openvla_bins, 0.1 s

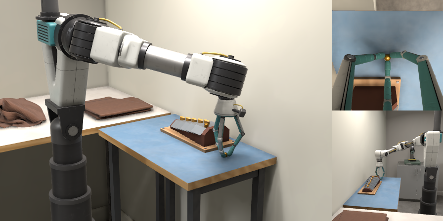R 209 152 1683, 1 96 28, -100 2 -6, 13, tips 0 -14 199, 11 6 199, -11 6 199. Camera 1486, -1 -96 -28

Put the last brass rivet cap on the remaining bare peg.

128 128 128 128 128 128 0 128 131 127 123 126 127 132 126 127
